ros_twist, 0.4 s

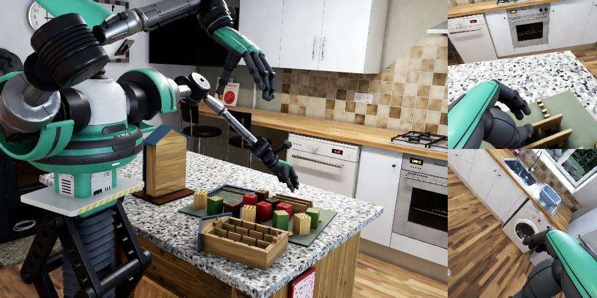R 431 7 526, 0 0 -100, 100 0 0, 96, tips 15 -12 123, 21 106 124, 4 106 125, -13 107 122, -28 104 102. L 352 709 98, 48 -2 -87, -5 -100 0, 13, tips 15 -33 125, 24 -61 126, 6 -61 125, -10 -40 66, -21 -39 60. Base. Camera 797 -815 608, -43 87 -23, 89 45 5

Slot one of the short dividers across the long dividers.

right_twist: {linear: {x: 0.000, y: 0.000, z: 0.000}, angular: {x: 0.00, y: 0.00, z: 0.00}}
right_gripper: {position: 0.096}
right_thumb: {thumb_x: 0.000, thumb_y: 0.000, thumb_z: 0.000}
right_index: {index_x: 0.000, index_y: 0.000, index_z: 0.000}
right_middle: {middle_x: 0.000, middle_y: 0.000, middle_z: 0.000}
right_ring: {ring_x: 0.000, ring_y: 0.000, ring_z: 0.000}
right_little: {little_x: 0.000, little_y: 0.000, little_z: 0.000}
left_twist: {linear: {x: 0.003, y: 0.002, z: -0.078}, angular: {x: 0.00, y: 0.00, z: 0.00}}
left_gripper: {position: 0.013}
left_thumb: {thumb_x: 0.000, thumb_y: 0.000, thumb_z: 0.000}
left_index: {index_x: 0.000, index_y: 0.000, index_z: 0.000}
left_middle: {middle_x: 0.000, middle_y: 0.000, middle_z: 0.000}
left_ring: {ring_x: 0.000, ring_y: 0.000, ring_z: 0.000}
left_little: {little_x: 0.000, little_y: 0.000, little_z: 0.000}
cmd_vel: {linear: {x: 0.000, y: 0.000}, angular: {z: 0.000}}
